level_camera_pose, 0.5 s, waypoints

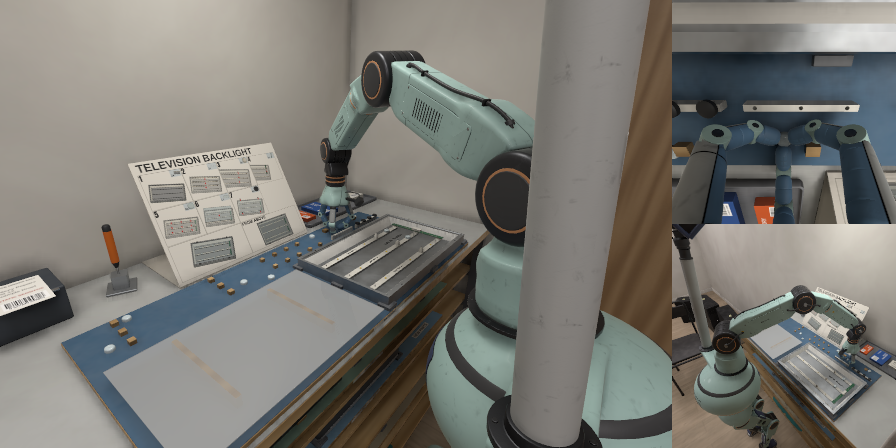R 3 431 1015, 0 100 0, -93 0 -36, 11, tips 0 -13 132, 12 7 132, -12 7 132. Base. Camera 440, 1 37 93, 100 -1 0
R501608504500600500407500464011t500500500i500500500m500500500 B500500500

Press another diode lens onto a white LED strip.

R501601503500600501406500465000t500505497i492495495m508495495 B500501500
